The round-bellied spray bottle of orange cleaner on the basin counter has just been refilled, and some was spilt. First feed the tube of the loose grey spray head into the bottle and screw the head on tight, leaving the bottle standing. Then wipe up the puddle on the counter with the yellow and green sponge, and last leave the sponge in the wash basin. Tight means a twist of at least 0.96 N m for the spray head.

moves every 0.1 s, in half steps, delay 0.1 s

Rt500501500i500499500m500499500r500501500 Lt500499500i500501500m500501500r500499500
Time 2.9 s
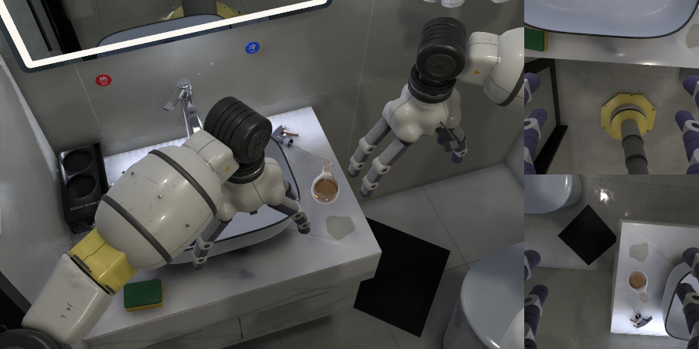C554 R576752440500600500407500462201t529383735i529616735m471616735r471384735e686684401 L486755398500600500594500534202t529617735i529383735m471383735r471617735e415690306

R498502502500498500500t500512500i500488500m500488500r500512500 L504502502498496498500t500488500i500512500m500512500r500488500
R496502504502494500500 L510504503496490496500
R493504511502486500500t500510499i500489499m500490499r500511499 L519510507493480493500t500490500i500511500m500511500r500489500
R489506515504480500500t500506499i500490499m500490499r500510499 L527514508489470491500t500494500i500511500m500511500r500489500
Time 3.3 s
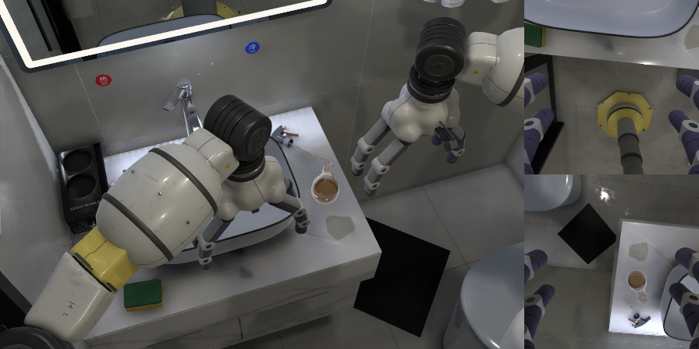C554 R576752440500600501409500459184t529395735i529605735m471605735r471395735e686685402 L488755398502600498592499539184t529605735i529395735m471395735r471605735e415690307

R484510521506474502500t500505500i500489500m500489500r500511500 L537518511485458485500t500495500i500511500m500511500r500489500
R480512526508468501500t500506500i500488500m500488500r500512500 L547522514480448482500t500495500i500511500m500511500r500489500
R476514530510464501500t500508500i500488500m500488500r500512500 L553524516478442478500t500493500i500511500m500511500r500489500
R474514530510460501500t500508500i500488500m500488500r500512500 L558526517476438478500t500492500i500511500m500511500r500489500
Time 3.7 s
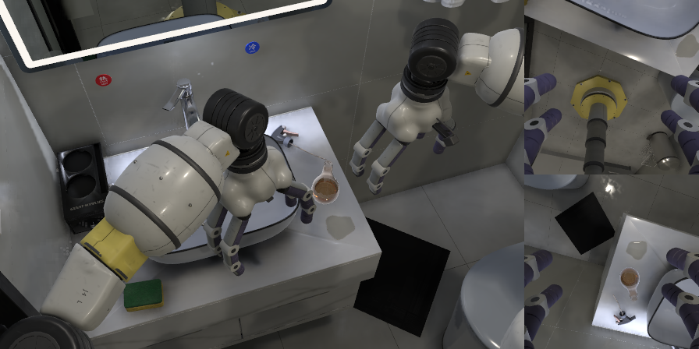C554 R572754445499600504419502442162t529403734i529591735m471591735r471409735e683686402 L497759400514598489575497566164t529598735i529408735m471408735r471592735e419693312

R474516532510460501500t500508500i500488500m500488500r500512500 L558526519474438478500t500492500i500511500m500511500r500489500
R475514534512458501500t500508500i500488500m500488500r500512500 L562526521472436478500t500491500i500511500m500511500r500489500e512534519
R475514534512458503500t500509500i500488500m500488500r500512500 L562522523470438478500t500491500i500511500m500511500r500489500e511532517
R474512532512458503500t500510500i500488500m500488500r500512500 L562520523466438479500t500491500i500511500m500511500r500489500e509536513
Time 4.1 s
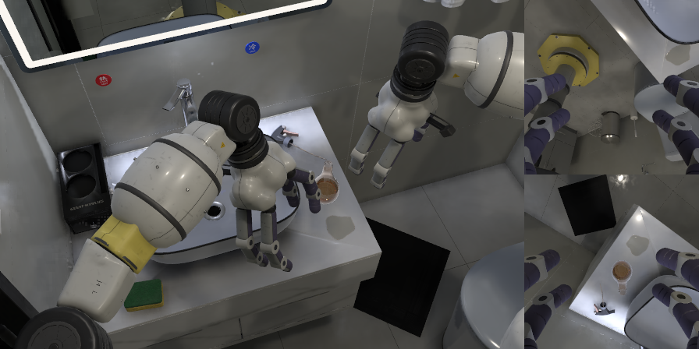C554 R566757453496599510443507418132t529416734i529574734m471574734r471426734e679689404 L512764404537591480532507594135t529585735i529424735m471424735r471576735e424701318

R474514532512460503500t500510500i500488500m500488500r500512500 L562520523466440479500t500491500i500511500m500512500r500488500e509542517
R474516532512460503500t500510500i500488500m500488500r500512500 L562522527464442479500t500490500i500505500m500505500r500495500e505546510
R474516532512460501500t500510500i500488500m500488500r500512500 L565522529462442477500t500490500i500505500m500505500r500495500e505546510
R477512534512460501500t500511500i500488500m500488500r500512500 L565522529462444477500t500490500i500504500m500504500r500496500
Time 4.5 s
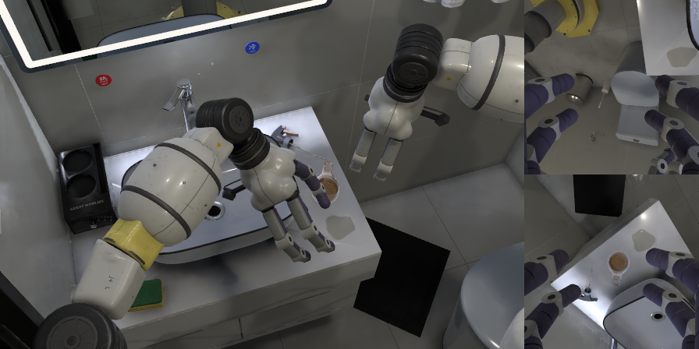C554 R562760459492599515466511407107t529427734i529561734m471561734r471439734e677692404 L524767408555580477498529596115t529574735i529433735m471434735r471567735e426707321

R474512532512460501500t500512500i500488500m500488500r500512500 L565522531462446475500t500498500i500501500m500501500r500499500
R474514532514460499500t500512500i500495500m500490500r500505500 L569524533462444473500t500495499i500511499m500511499r500489499
R474516532514462497500t500512500i500495500m500495500r500505500 L569526537462446473500t500495500i500502500m500501500r500499500
R474516532514462497500t500512500i500496500m500497500r500504500 L569526535462448473500t500495500
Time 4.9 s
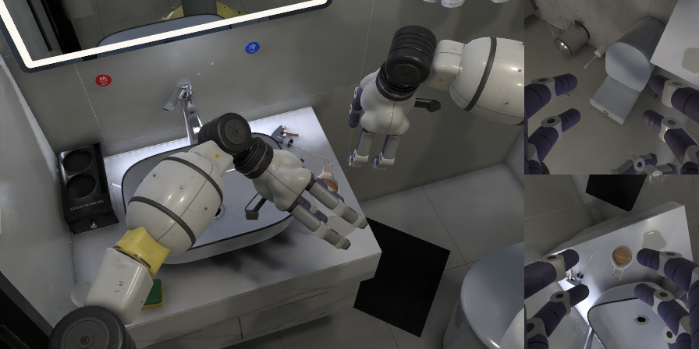C554 R557763466489598519495519402081t529443734i529549735m471547735r471451735e675694405 L539771415575564481470557576100t529566734i529440734m471440734r471560734e428717323

R474514532516462497500t500501500i500498500r500502500 L569528535464448471500i500496500
R474516532518460495500t500505499i500488498m500488498r500512498 L569530535463446469500
R474516532518460495500t500505500i500499500m500499500r500501500 L565530533465448467500
R474516532516460495500t500509499i500491498m500491498r500509498 L563530531467448467500
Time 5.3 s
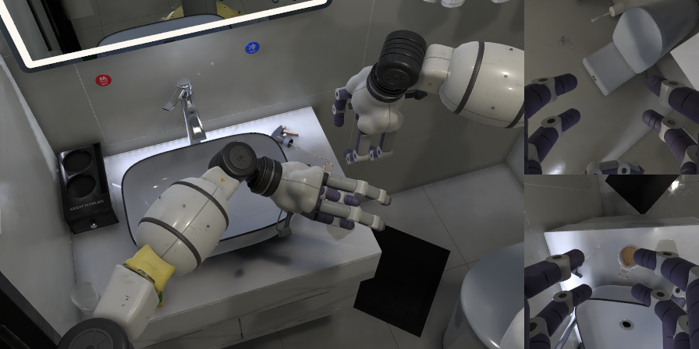C554 R552766473487596525524528407065t529451734i529541734m471541734r471459734e671697406 L554776423589545495461581543100t529563735i529437735m471437735r471563735e427729322

R476516532516462495500t500502501i500504501m500505501r500496501 L560530527469448466500
R472516532518462495500i500504501r500496501 L556528526469446466500
R475514534518462497500 L544524521471446466500
R477514534516460497500 L539520515471446466500
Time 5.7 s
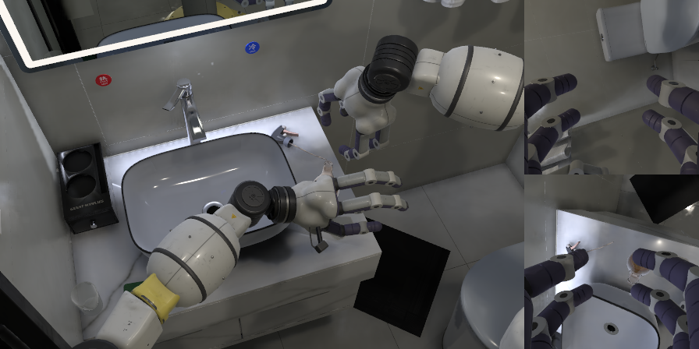C554 R545769481483594531553535423064t529454735i529544735m471544734r471456735e667700406 L568781431594525523474596505100t529563735i529437734m471437735r471563735e422746315

R477516534516460495500e496508500 L531520512469446466500
R474518532516462495500 L521514508471450466500
R474518532517464493500 L510510503471450466500
R474520532519464492500 L502510500469450464500
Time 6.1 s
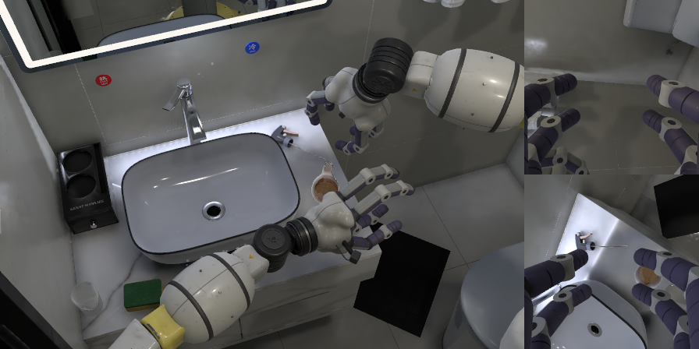C554 R541772487479592534572538442065t529454735i529545735m471545735r471455735e665701406 L573784434587513548496598480100t529563735i529437734m471437735r471563735e419754311

R474520532519464490500 L494506494469452464500
R476522532519464488500 L487506489469452462500
R474524532519464488500 L479502488469452460500
R474526532521464488500 L473502486471454458500
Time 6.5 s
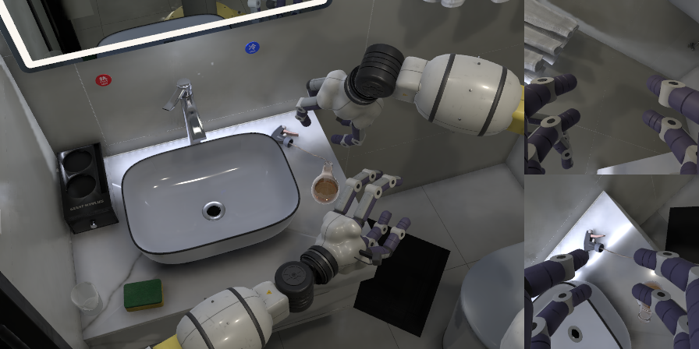C554 R535777495476589539588537471065t529454735i529545735m471545735r471455735e659705407 L570785434566508575535585460100t529563735i529437734m471437735r471563735e419772302

R475526534521466488500 L467498485472454456500e540628449
R474526532521466488500 L463496483476454454500e556634445
R474526532521466488500 L459494483482454451500e572640442
R476524532521466488500 L459494483486454451500e586640441
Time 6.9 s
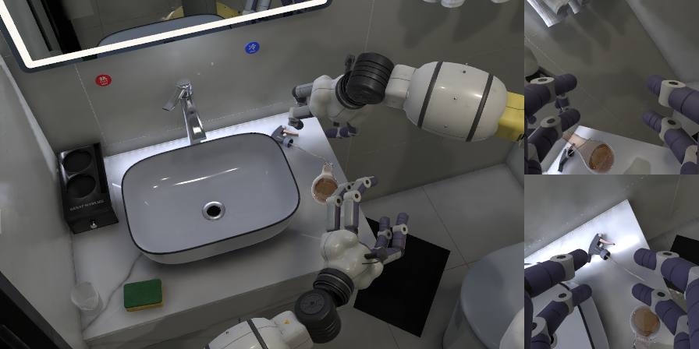C554 R530782502474585545595530499065t529454735i529545735m471545735r471455735e655708406 L561785432543508590570560461100t529563735i529437734m471437735r471563735e428795293

R476526532521466488500 L457496483490454451500e603640440
R474526532521466488500 L455494484496452450500e621636438
R476524532519466488500 L455496486500452450500e633628437
R476524532519466488500 L457500483504454454500e640614439
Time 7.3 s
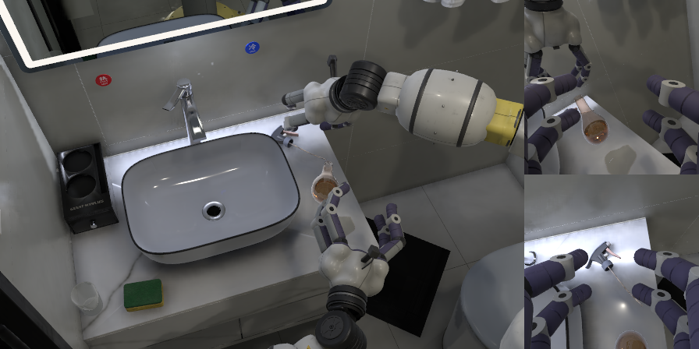C554 R526787508471582549595520523065t529454735i529545735m471545735r471455735e652711406 L552784430520506598593531479100t529563735i529437734m471437735r471563735e441814284

R480522530517470489500 L461502487507458461500e630590447
R482518524515476491500 L469502486508462469500e615568457
R485512517514482495500 L475500490508470477500
R491510511510488497500 L483500491507478485500
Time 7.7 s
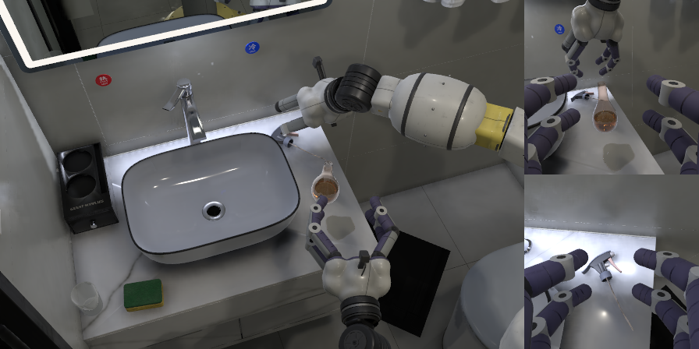C554 R521791514467580551589509544065t529454735i529545735m471545735r471455735e648715406 L544785428496502600600505504100t529563735i529437734m471437735r471563735e464831274

R497508508506494498500 L488500495
R498502504502498500500 L494500496502494498500
L498498498
hold
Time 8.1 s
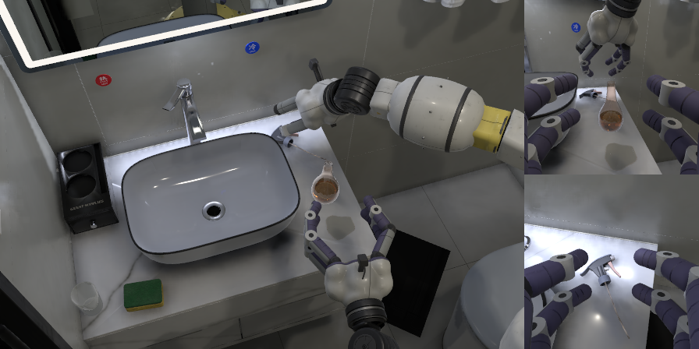C554 R520792515466578552587506548065t529454735i529545735m471545735r471455735e647716406 L542785427489501599599499511100t529563735i529437734m471437735r471563735e473836271

hold
hold
R500500500
L500498500
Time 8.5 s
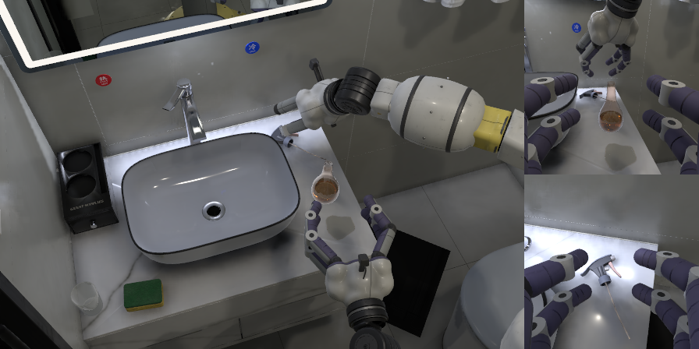C554 R520792515466578552587506548065t529454735i529545735m471545735r471455735e647716406 L542785427489500599599500511100t529563735i529437734m471437735r471563735e474835271

hold
hold
hold
R498508502t500507500i500494500m500494500r500506500
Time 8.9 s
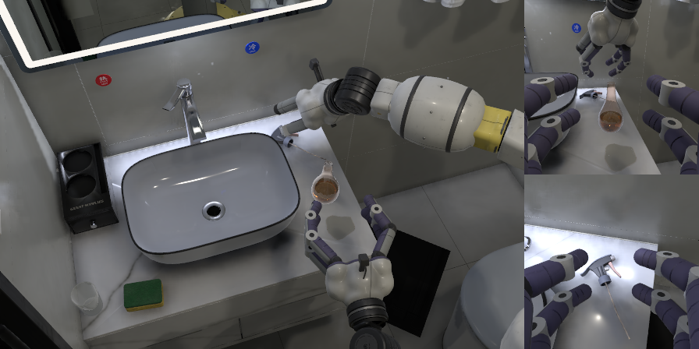C554 R520792515466578552587506548065t529454735i529545735m471545735r471455735e647716406 L542784427489500599599500511100t529563735i529437734m471437735r471563735e474835271

R492516505498500498500t500513500i500488500m500488500r500512500
R485530509498500496500t500513500i500488500m500488500r500512500
R477538512496500496500t500503499i500496499m500496499r500504499
R475546514496502496500t500511497i500485496m500485496r500515496
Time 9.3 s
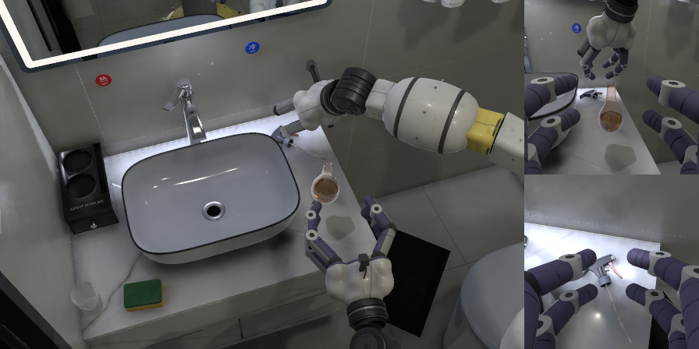C554 R519796516467580550587506548041t529467735i529534735m471534735r471466735e643718405 L542784427488500599599500512100t529563735i529437734m471437735r471563735e474835271

R475552514498502496500t500505499i500495499m500495499r500505499
R477550510500502496500t500510498i500487497m500488497r500513497
R482546505500502496500t500496501i500505502m500505502r500495502
R488540503
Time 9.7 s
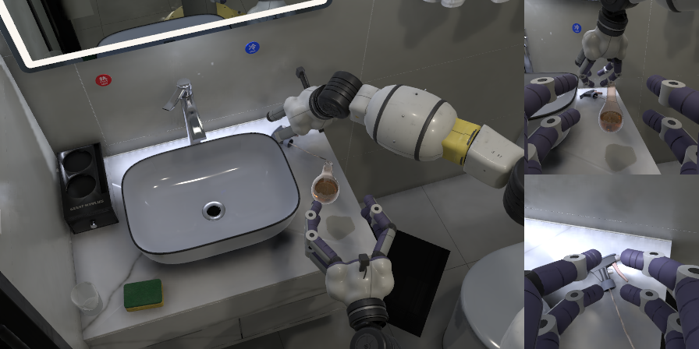C554 R514806519469582548588506548022t529476733i529523732m471524732r471477732e630725401 L542784427488500599599500512100t529563735i529437734m471437735r471563735e474836271

R492534501t500494502
R494524498
R496514500
R498506500
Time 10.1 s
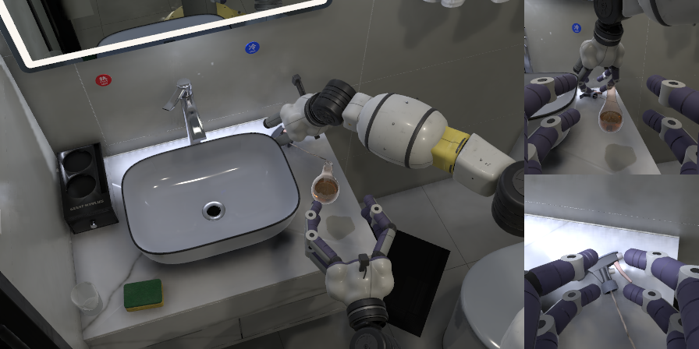C554 R512812519470582548588505547036t529469735i529531734m471530734r471470734e625729399 L542784427488500599599500512100t529563735i529437734m471437735r471563735e474836271

hold
hold
hold
R498506498
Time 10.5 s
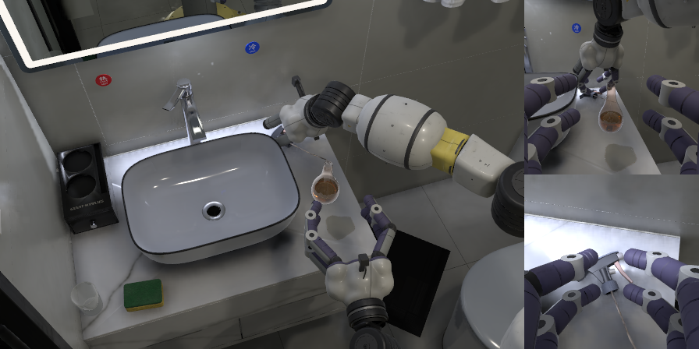C554 R512813519470582548588505547036t529469735i529531734m471530734r471469734e625730399 L542784427489500599599500511100t529563735i529437734m471437735r471563735e474835271

R498514498
R496522496
R494526498
R494524498
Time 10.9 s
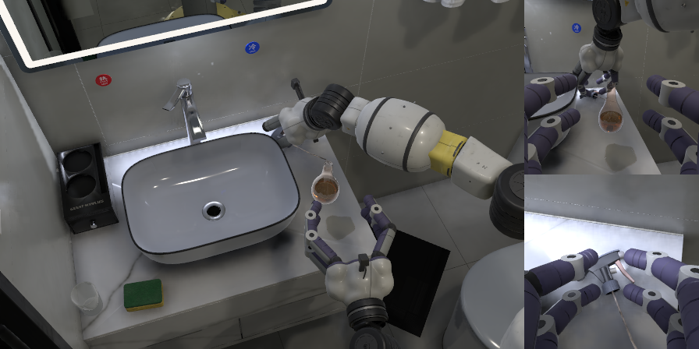C554 R512817518470582548588505547036t529469735i529531734m471530734r471469734e623732399 L542784427489500599599500511100t529563735i529437734m471437735r471563735e474835271

R494518500
R496508504
R496502504
hold
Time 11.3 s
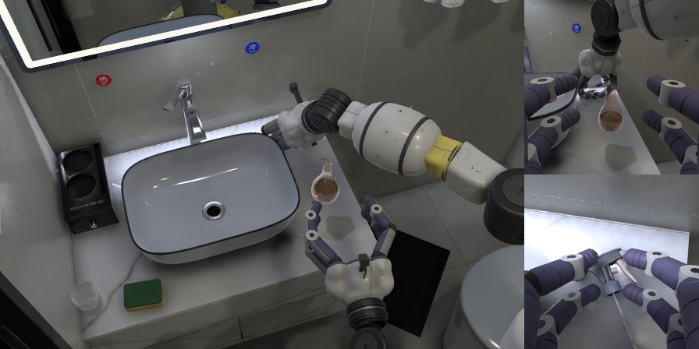C554 R511819519470582548588505547036t529469735i529531734m471530734r471469734e621734398 L542784427489500599599500511100t529563735i529437734m471437735r471563735e474836271

hold
hold
Rt500505500i500496501m500496501r500504501
hold
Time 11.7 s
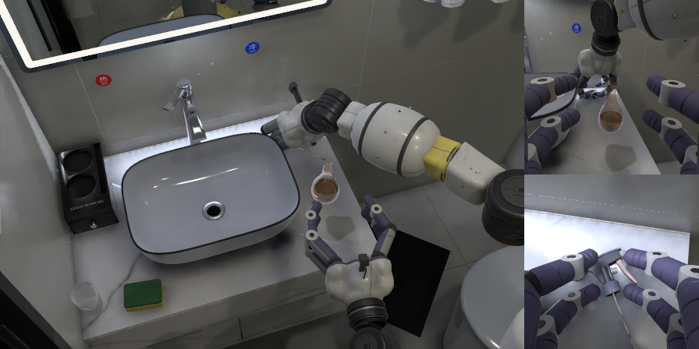C554 R511819519470582548588505547036t529469735i529531734m471530734r471469734e620734397 L542784427489500599599500511100t529563735i529437734m471437735r471563735e474835271

Rt500505500i500495500m500495500r500505500
Rt500505500i500494500m500500499r500500499
Rt500502499i500496498m500495498r500506498
Rt500505497i500492496m500489496r500512496
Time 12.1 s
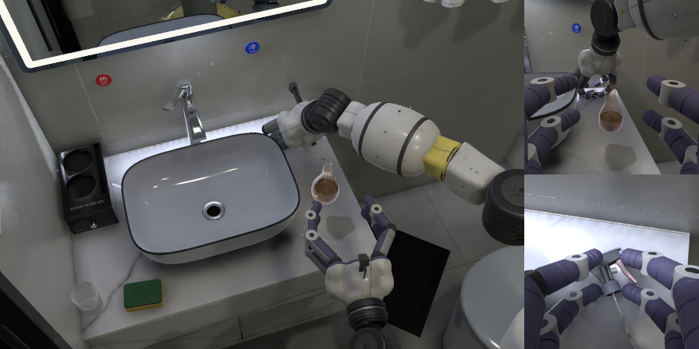C554 R511819519470582548588505547022t529476735i529524735m471529735r471471735e620734397 L542784427489500599599500511100t529563735i529437734m471437735r471563735e474835271

Rt500507496i500488494m500483494r500517494
Rt500507497i500489496m500482494r500518494
hold
hold
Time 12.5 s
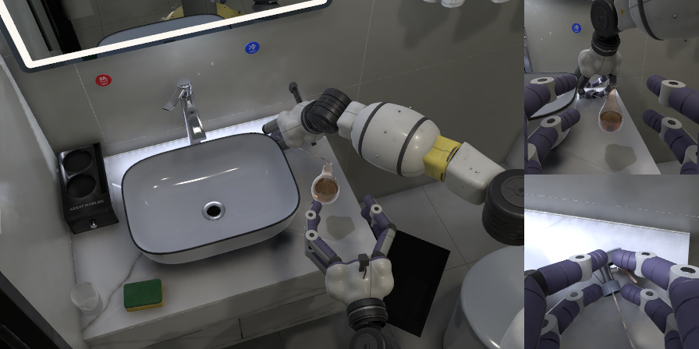C554 R511819519470582548588505547003t529484731i529512729m471527734r471473734e620734397 L542784427489500599599500511100t529563735i529437734m471437735r471563735e474835271

Rr500517494
hold
hold
hold
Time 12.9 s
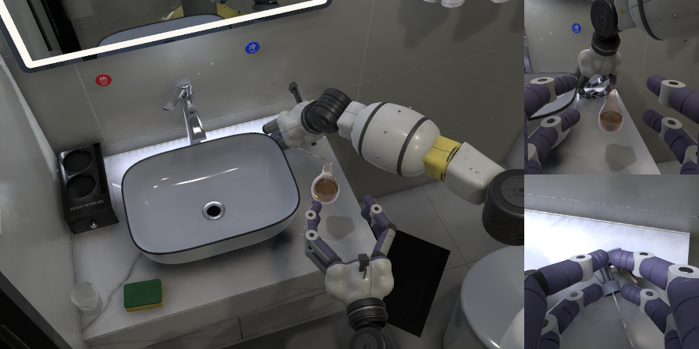C554 R511819519470582548588505547001t529484730i529511729m471527734r471473734e620734397 L542784427489500599599500511100t529563735i529437734m471437735r471563735e474835271

hold
hold
hold
hold
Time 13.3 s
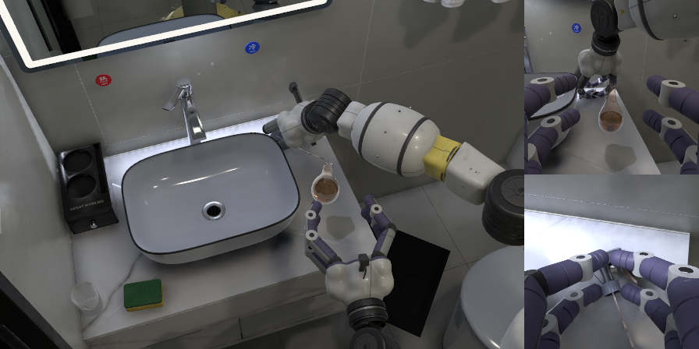C554 R511819519470582548588505547001t529484730i529511729m471527734r471473734e620734397 L542784427489500599599500511100t529563735i529437734m471437735r471563735e474835271

hold
hold
hold
hold
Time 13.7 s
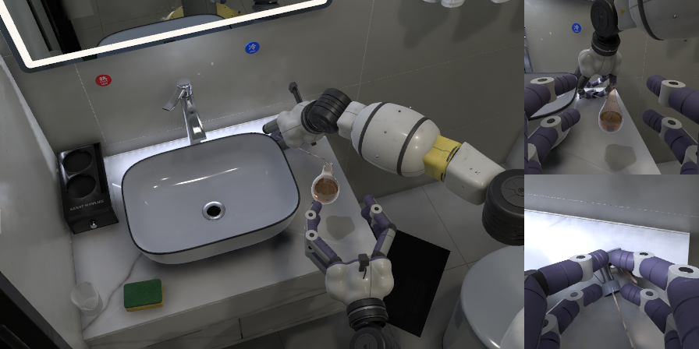C554 R511819519470582548588505547001t529484730i529511729m471527734r471473734e620734397 L542784427489500599599500511100t529563735i529437734m471437735r471563735e474835271

hold
hold
hold
hold
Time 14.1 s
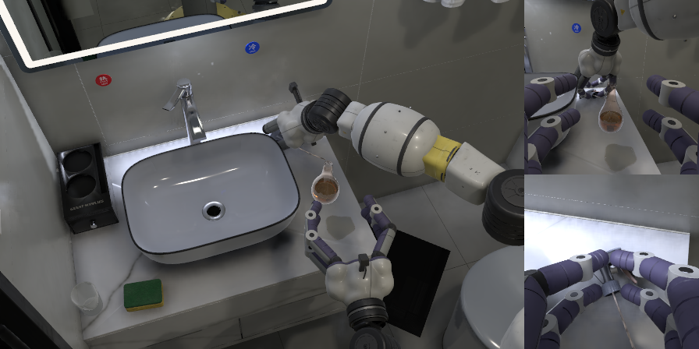C554 R511819519470582548588505547001t529484730i529511729m471527734r471473734e620734397 L542784427489500599599500511100t529563735i529437734m471437735r471563735e474835271

hold
hold
hold
hold
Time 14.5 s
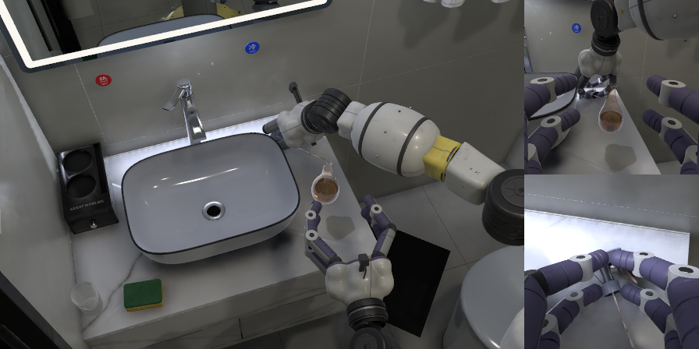C554 R511819519470582548588505547001t529484730i529511729m471527734r471473734e620734397 L542784427489500599599500511100t529563735i529437734m471437735r471563735e474835271

hold
hold
hold
hold
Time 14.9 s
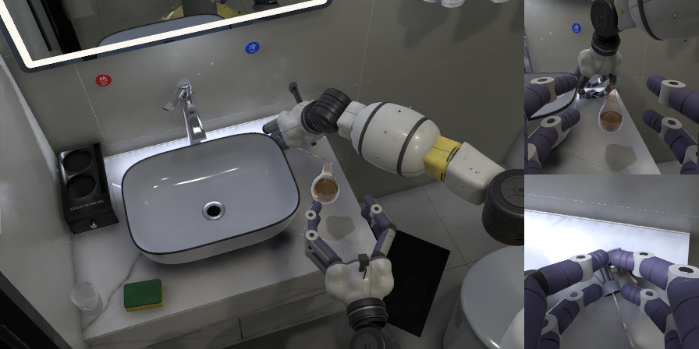C554 R511819519470582548588505547001t529484730i529511729m471527734r471473734e620734397 L542784427489500599599500511100t529563735i529437734m471437735r471563735e474835271

hold
hold
hold
hold
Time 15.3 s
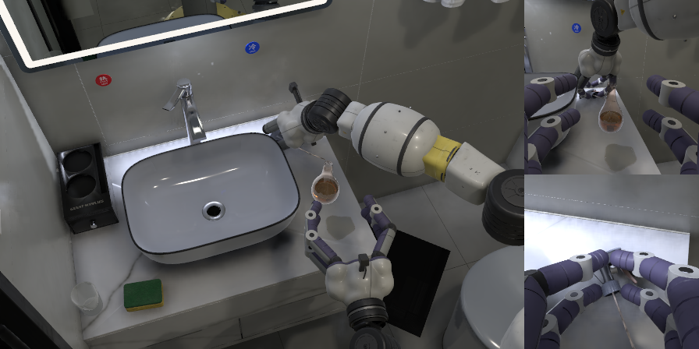C554 R511819519470582548588505547001t529484730i529511729m471527734r471473734e620734397 L542784427489500599599500511100t529563735i529437734m471437735r471563735e474835271

hold
hold
hold
hold
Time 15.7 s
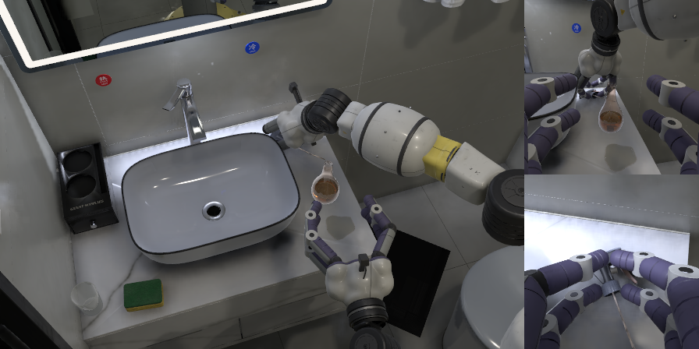C554 R511819519470582548588505547001t529484730i529511729m471527734r471473734e620734397 L542784427489500599599500511100t529563735i529437734m471437735r471563735e474835271

hold
hold
hold
hold
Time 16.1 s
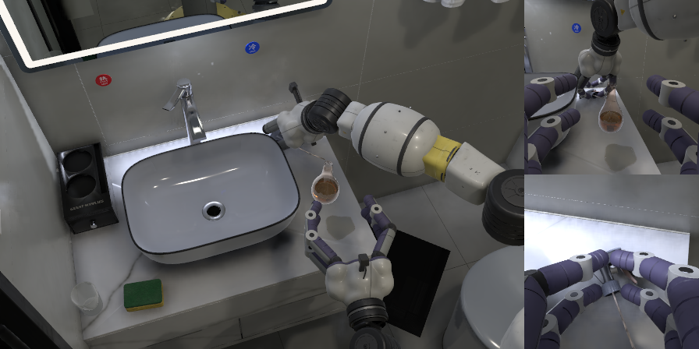C554 R511819519470582548588505547001t529484730i529511729m471527734r471473734e620734397 L542784427489500599599500511100t529563735i529437734m471437735r471563735e474835271

hold
hold
hold
hold
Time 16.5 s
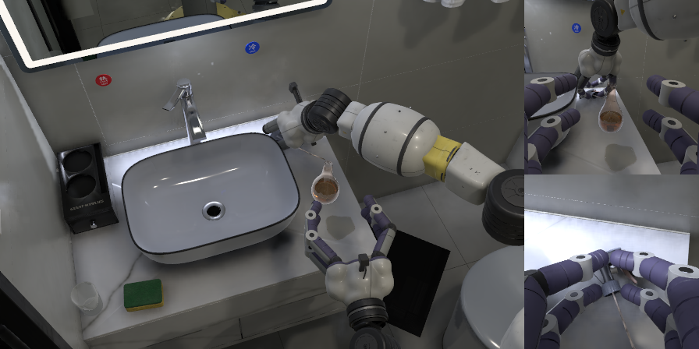C554 R511819519470582548588505547001t529484730i529511729m471527734r471473734e620734397 L542784427489500599599500511100t529563735i529437734m471437735r471563735e474835271

hold
hold
hold
hold
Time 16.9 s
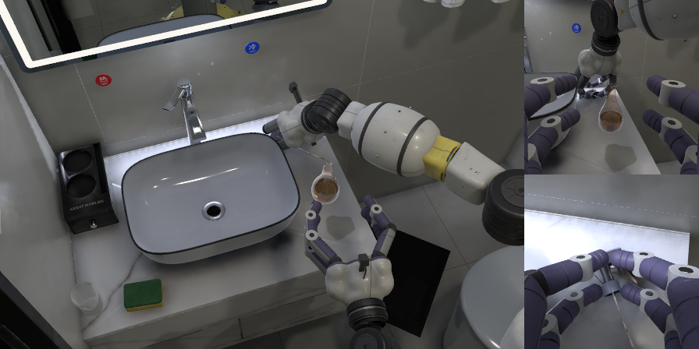C554 R511819519470582548588505547001t529484730i529511729m471527734r471473734e620734397 L542784427489500599599500511100t529563735i529437734m471437735r471563735e474835271

hold
hold
hold
hold
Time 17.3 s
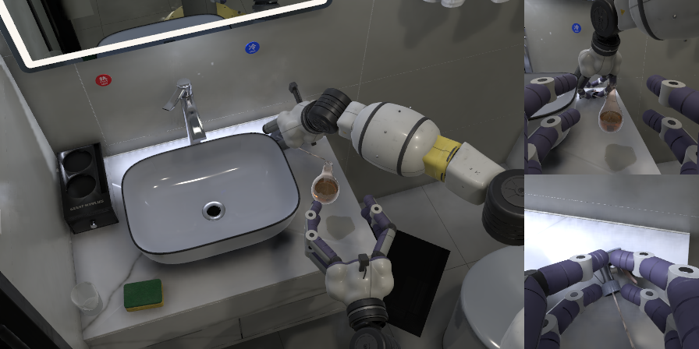C554 R511819519470582548588505547001t529484730i529511729m471527734r471473734e620734397 L542784427489500599599500511100t529563735i529437734m471437735r471563735e474835271

hold
hold
hold
hold
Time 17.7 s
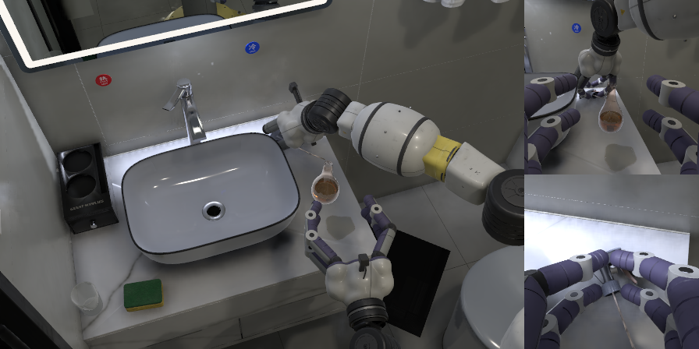C554 R511819519470582548588505547001t529484730i529511729m471527734r471473734e620734397 L542784427489500599599500511100t529563735i529437734m471437735r471563735e474835271

hold
hold
hold
hold
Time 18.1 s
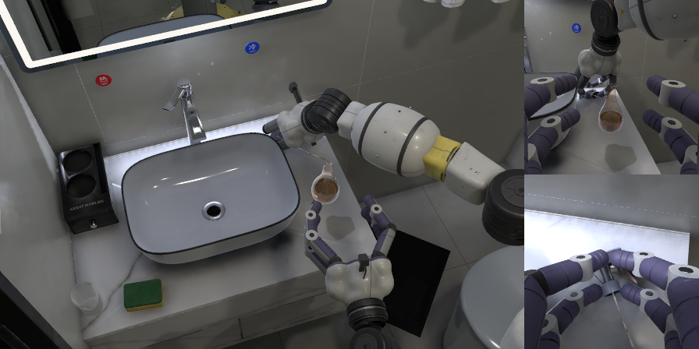C554 R511819519470582548588505547001t529484730i529511729m471527734r471473734e620734397 L542784427489500599599500511100t529563735i529437734m471437735r471563735e474835271

hold
hold
hold
hold
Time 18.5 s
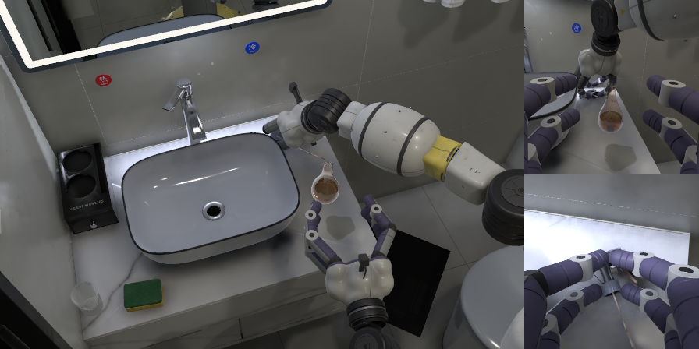C554 R511819519470582548588505547001t529484730i529511729m471527734r471473734e620734397 L542784427489500599599500511100t529563735i529437734m471437735r471563735e474835271

hold
hold
hold
hold
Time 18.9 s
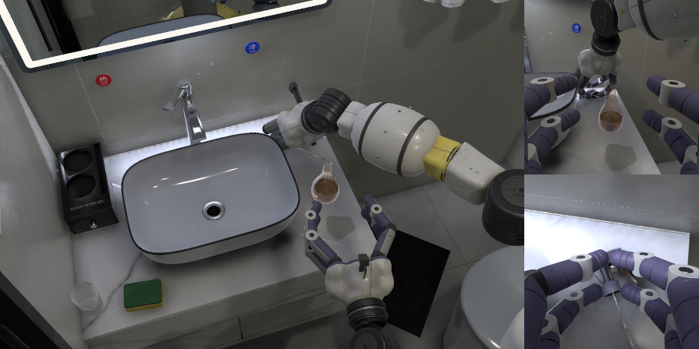C554 R511819519470582548588505547001t529484730i529511729m471527734r471473734e620734397 L542784427489500599599500511100t529563735i529437734m471437735r471563735e474835271

hold
hold
hold
hold
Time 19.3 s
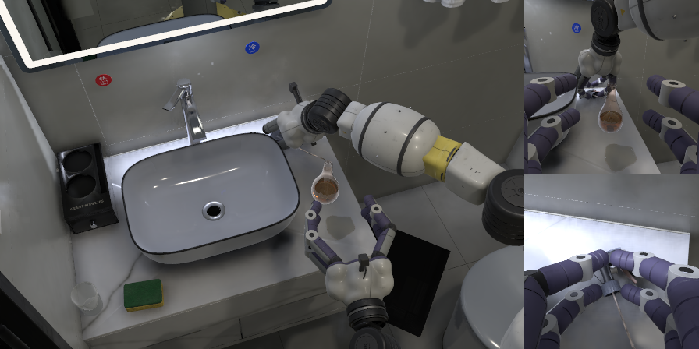C554 R511819519470582548588505547001t529484730i529511729m471527734r471473734e620734397 L542784427489500599599500511100t529563735i529437734m471437735r471563735e474835271

hold
hold
hold
hold
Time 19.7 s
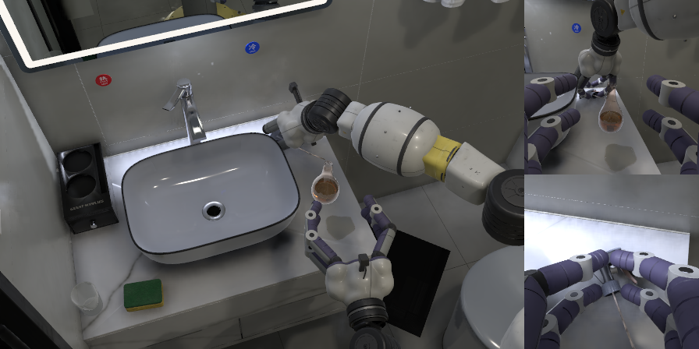C554 R511819519470582548588505547001t529484730i529511729m471527734r471473734e620734397 L542784427489500599599500511100t529563735i529437734m471437735r471563735e474835271

hold
hold
hold
hold
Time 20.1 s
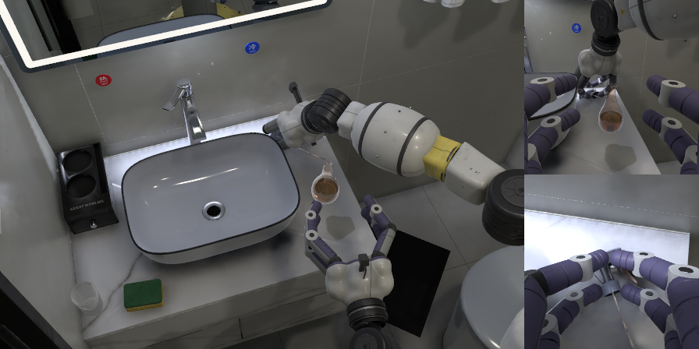C554 R511819519470582548588505547001t529484730i529511729m471527734r471473734e620734397 L542784427489500599599500511100t529563735i529437734m471437735r471563735e474835271

hold
hold
hold
hold
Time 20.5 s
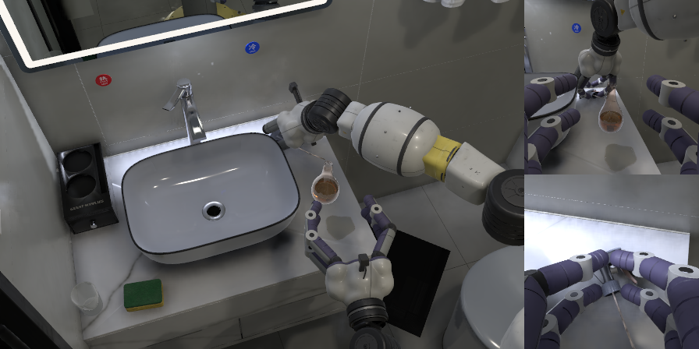C554 R511819519470582548588505547001t529484730i529511729m471527734r471473734e620734397 L542784427489500599599500511100t529563735i529437734m471437735r471563735e474835271

hold
hold
hold
hold
